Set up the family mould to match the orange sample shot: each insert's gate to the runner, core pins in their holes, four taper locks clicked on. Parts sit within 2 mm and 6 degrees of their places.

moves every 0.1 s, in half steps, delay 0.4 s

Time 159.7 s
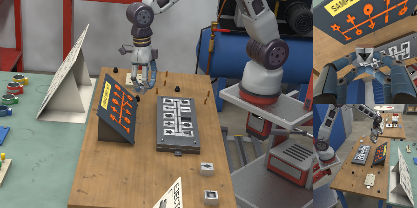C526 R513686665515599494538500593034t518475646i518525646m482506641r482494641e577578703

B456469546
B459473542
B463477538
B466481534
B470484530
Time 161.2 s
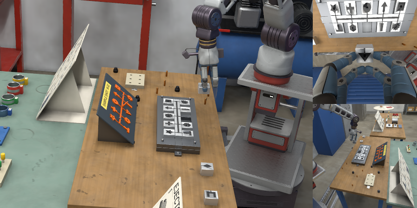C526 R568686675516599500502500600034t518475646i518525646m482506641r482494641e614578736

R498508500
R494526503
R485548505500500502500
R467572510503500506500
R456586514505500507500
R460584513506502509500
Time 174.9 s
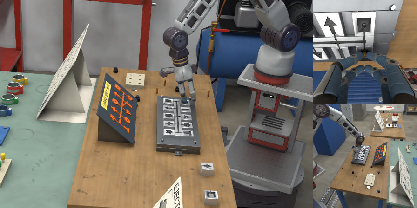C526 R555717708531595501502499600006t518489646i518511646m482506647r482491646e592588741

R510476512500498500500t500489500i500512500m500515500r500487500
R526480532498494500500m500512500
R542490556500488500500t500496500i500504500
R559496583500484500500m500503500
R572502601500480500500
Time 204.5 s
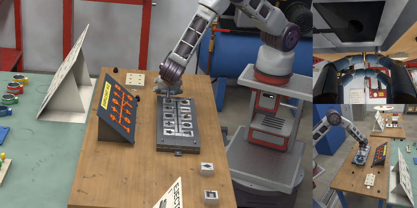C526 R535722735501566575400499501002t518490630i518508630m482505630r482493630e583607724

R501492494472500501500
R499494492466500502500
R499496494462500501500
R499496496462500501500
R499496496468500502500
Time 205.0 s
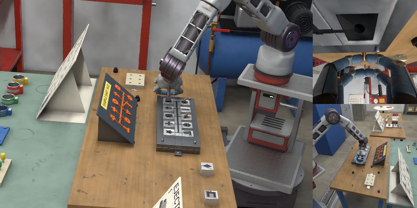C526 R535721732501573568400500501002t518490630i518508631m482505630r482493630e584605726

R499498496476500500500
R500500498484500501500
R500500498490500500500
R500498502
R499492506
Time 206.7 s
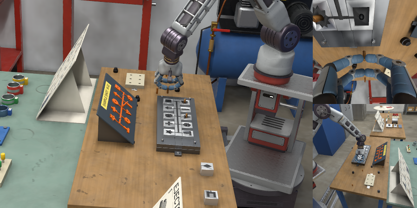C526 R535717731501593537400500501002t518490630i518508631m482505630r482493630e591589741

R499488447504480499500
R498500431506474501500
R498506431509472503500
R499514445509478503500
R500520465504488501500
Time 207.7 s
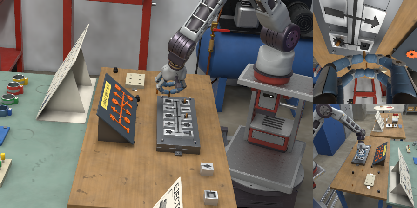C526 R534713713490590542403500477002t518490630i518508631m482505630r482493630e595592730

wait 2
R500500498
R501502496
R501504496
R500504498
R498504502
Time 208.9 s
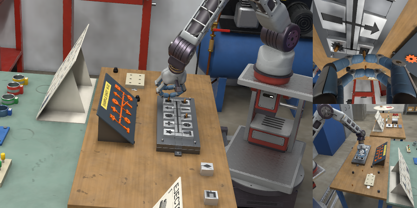C526 R534715712489590542403500476002t518490630i518508631m482505630r482493630e594593729

R500504500
R500506498
R500508498
R500510500
R500510500
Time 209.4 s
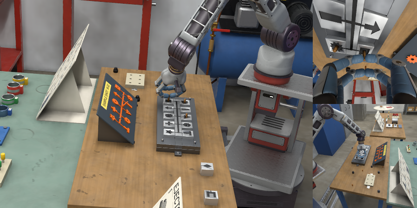C526 R534716712489590542403500476002t518490630i518508631m482505630r482493630e594594729

R500508500
R500506500
hold
hold
hold
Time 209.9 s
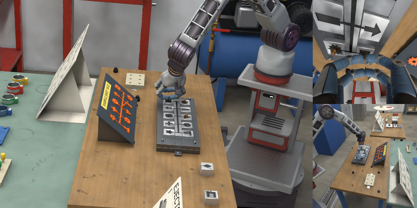C526 R534718712489590542403500476002t518490630i518508631m482505630r482493630e593595728

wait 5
Rt500503499m500496499
R500498500t500501499i500498499m500499499r500501499
Rt500499500i500501500m500501500r500499500
hold
Rt500499500i500502500m500501500r500499500
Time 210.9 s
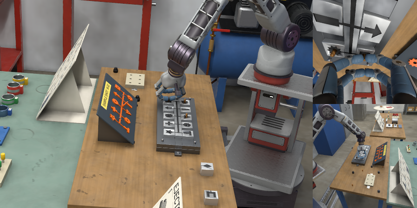C526 R534719712489590542403500476002t518490630i518508631m482505630r482493630e593595728

Rt500496500i500504500m500506500r500495500
R500494500t500493500i500507500m500510500r500492500
R500484500t500490500i500510500m500512500r500489500
R500468500t500494500
R500458500
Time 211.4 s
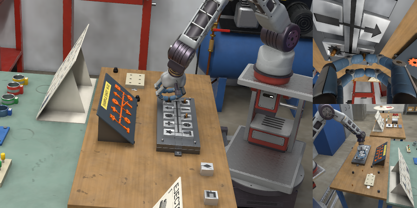C526 R534719712489590542403500476004t518489630i518509631m482507630r482492630e593595728

R500464500
R500480500
hold
hold
hold
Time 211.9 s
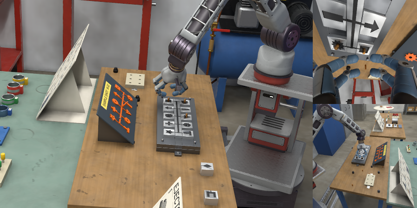C526 R534713712489590542403500476024t518480630i518520631m482519630r482480630e595592730

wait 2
Rt500498503i500502503m500503503r500498503
Rt500487511i500513511m500514511r500487511
Rt500471516i500532517m500533517r500467517
Rt500456513i500541513m500541514r500459514
Rt500464505i500535505m500535505r500465505
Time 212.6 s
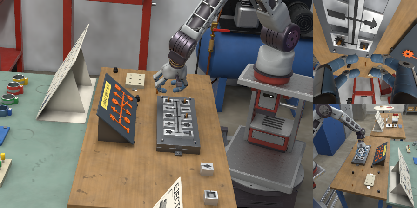C526 R534710712489590542403500476025t518479631i518520631m482520630r482480630e596591731

Rt500477499i500524499m500523499r500477499
Ri500512498
hold
hold
R499500506t500508500i500497500m500497500r500504500
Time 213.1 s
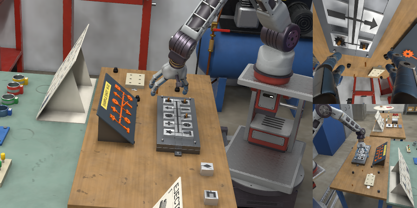C526 R534710712489590542403500476117t518432648i518566648m482566648r482434648e596591731

R495500519t500512500i500493500m500493500r500507500
R488502549496500499500t500511500i500491500m500490500r500510500
R479504579491500497500t500508499i500490499m500490499r500510499
R472512608487502496500t500505500i500490500m500490500r500510500
R469520623485502496500t500504500i500490500m500490500r500510500
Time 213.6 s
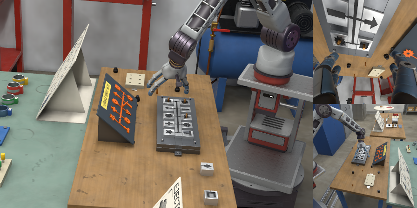C526 R534710713489590542403500476124t518432647i518571647m482571647r482429647e596591731

R470524617487500496500t500504500i500490500m500489500r500511500
R476524594489500498500t500505500i500489500m500489500r500511500
R484518560494500499500t500507500i500489500m500489500r500511500
R493508532496500499500t500508500i500489500m500489500r500511500
R498504511t500508500i500489500m500489500r500512500
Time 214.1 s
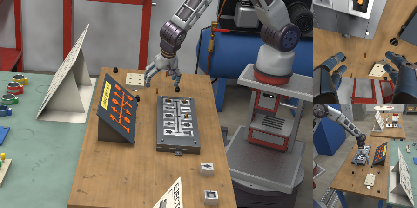C526 R528713738492594533403500476096t518444647i518556647m482555647r482445647e592587745

Rt500508500i500488500m500488500r500512500
Rt500508500i500488500m500488500r500512500
Rt500508500i500488500m500489500r500511500
Rt500509500i500495500m500495500r500505500
Rt500510500i500495500m500496500r500504500
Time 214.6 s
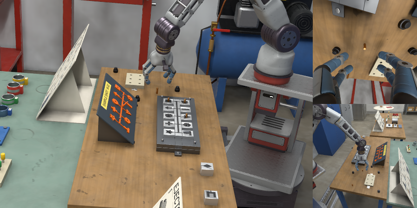C526 R525717749494596529403501476068t518455647i518539647m482538647r482462647e589586753

Rt500511500
Rt500502499i500494499m500494499r500506499
R500502500t500501500i500498500m500498500r500502500
R500512500t500503500i500496500m500496500r500504500
R498524498i500495500m500495500r500504500
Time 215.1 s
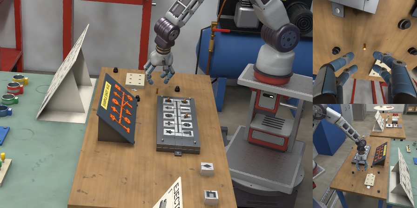C526 R525717749493596529403500476041t518469647i518527647m482527647r482474647e589586753

R498528498t500505500i500495500r500505500
R500528500t500505500i500495500m500495500r500505500
R500520500t500505500i500495500m500495500r500505500
R500514500t500505500i500495500m500495500r500505500
R500506500t500505500i500495500m500495500r500505500
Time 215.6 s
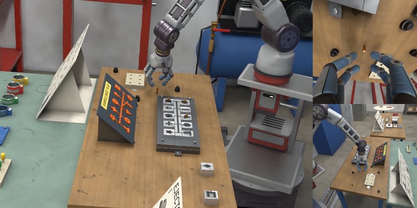C526 R524720749493596529403501476029t518475647i518520647m482520647r482480646e587588753

Rt500505500i500495500m500495500r500505500
R500500500t500505500i500495500m500495500r500505500
Rt500505500i500495500m500495500r500505500
Rt500505500i500495500m500495500r500505500
Rt500505500i500494500m500495500r500505500
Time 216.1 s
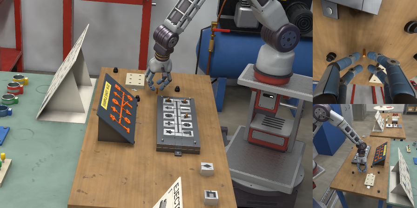C526 R525724749493596529403501476014t518483647i518513647m482513647r482487647e584590752

Rt500502499i500496498m500498499r500502499
Rt500505498i500492496m500494497r500506497
Rt500505497
Rt500507497i500492496m500493497r500507497
Ri500492497
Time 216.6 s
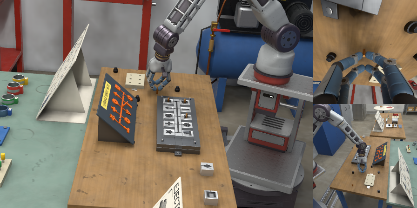C526 R525724749493596529403500476004t518488647i518509648m482507647r482493647e584590752

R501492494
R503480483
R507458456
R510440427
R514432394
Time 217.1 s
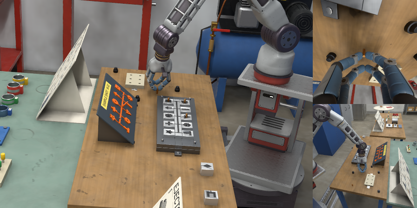C526 R525724749494596529403501476003t518489647i518508647m482506646r482494646e584590752

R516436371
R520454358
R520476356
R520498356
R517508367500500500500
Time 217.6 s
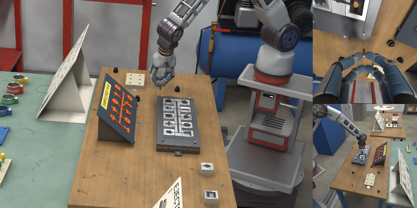C526 R527711730493595529403500476003t518489646i518508647m482506646r482494646e592586746

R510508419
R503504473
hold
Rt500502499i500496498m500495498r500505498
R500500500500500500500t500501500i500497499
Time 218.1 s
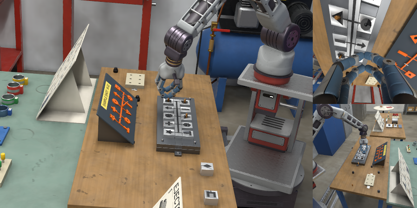C526 R532707694493595530403500476000t518492645i518505646m482506646r482494646e595593728

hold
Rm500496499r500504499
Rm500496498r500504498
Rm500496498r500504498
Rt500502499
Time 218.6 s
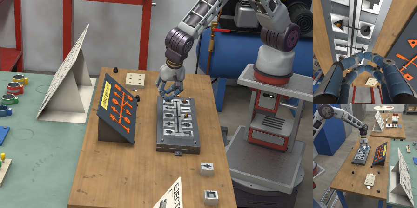C526 R532707693493595530403500476000t518491646i518505646m482506646r482494646e595594726

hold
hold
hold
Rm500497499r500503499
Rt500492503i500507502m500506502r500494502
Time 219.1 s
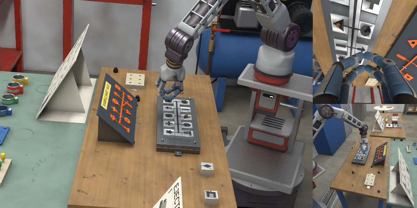C526 R532707693493595530403500476000t518492646i518505646m482506646r482494646e595594726

Rt500474508i500527506m500528507r500472507
Rt500455506i500554505m500543506r500451505
Rt500448498i500558499m500551501r500448500
Rt500463494i500542494m500543494r500462495
Rt500479494i500522494m500527493r500476494
Rt500493497
Rt500497499
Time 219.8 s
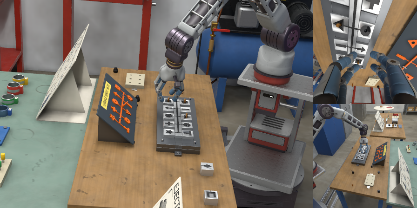C526 R532707693493595530403500476049t518465653i518531653m482531653r482468653e595594726

Rt500501500i500500499m500500499r500499499
Rt500513500i500496500m500496500r500504500
R500500502500502500500t500514500i500492500m500492500r500507500
R504500511498510500500i500490500m500491500r500509500
R510500525496522499500t500506500i500490500m500490500r500510500
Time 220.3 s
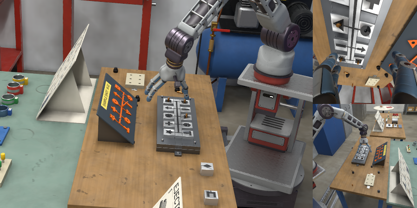C526 R532707693493595530403500476126t518427647i518573647m482573647r482427647e595594726

R518500548494542499500t500504500i500490500m500490500r500510500
R528500568490562500500t500504500i500490500m500489500r500510500
R535502585488576502500t500504500i500489500m500489500r500510500
R539506593486586502500t500505500i500489500m500489500r500510500
R541512596487590504500t500506500i500489496m500489496r500510498
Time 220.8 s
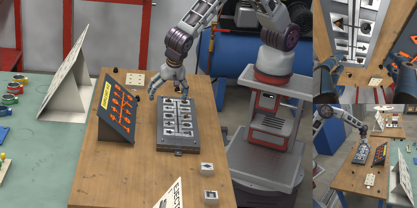C526 R533707695496596529401500484104t518441647i518562647m482562647r482438647e595593728

R543520594489590506500t500507499i500489491m500489491r500510493
R542528592490590510500t500508498i500489487m500489487r500511489
R540534590492590512500t500508495i500490488m500490488r500510487
R537536587494590513500t500508492i500490492m500490492r500510490
R534536581496588513500t500508489i500490497m500490497r500509495
